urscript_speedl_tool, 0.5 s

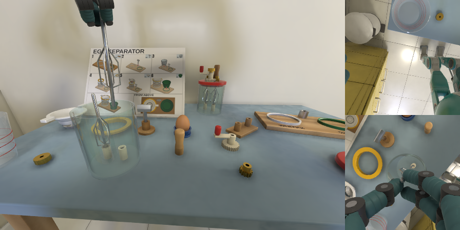R -106 -68 209, 10 96 27, 58 17 -80, 0, tips 0 -7 146, 12 9 147, -12 5 146. L -406 -114 135, 0 100 0, 99 0 11, 126, tips 0 75 145, 12 -74 147, -12 -74 147. Base. Head -6 22. Camera 198, 0 38 93, 100 0 0

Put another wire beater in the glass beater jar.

speedl(in_tool([-0.034, 0.017, 0.123, -0.05, 0.03, -0.02]), a=5) # right
rq_move(255) # right
set_thumb([0.000, 0.000, 0.000]) # right
set_index([0.000, 0.000, 0.000]) # right
set_middle([0.000, 0.000, 0.000]) # right
speedl(in_tool([0.000, 0.000, 0.000, 0.00, 0.00, 0.00]), a=5) # left
rq_move(0) # left
set_thumb([0.000, 0.000, 0.000]) # left
set_index([0.000, 0.000, 0.000]) # left
set_middle([0.000, 0.000, 0.000]) # left
set_base([0.000, 0.000, 0.000])
set_head([0.00, 0.00])
